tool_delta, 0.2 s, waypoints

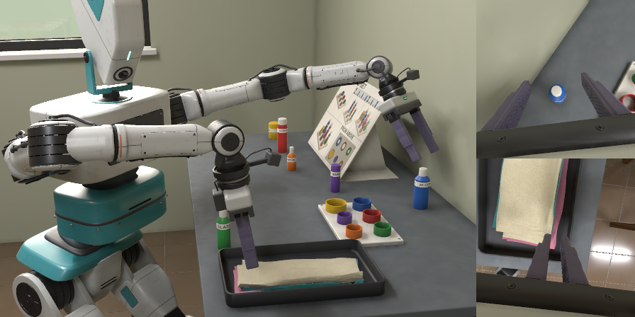R 13 562 1048, 17 98 2, 9 0 -100, 18. L 488 492 1494, 41 82 -40, -69 0 -73, 90. Base. Camera 654, -1 32 95, 100 2 0

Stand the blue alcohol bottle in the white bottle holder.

R500500500500500500500 L492500513500500500500 B500500500
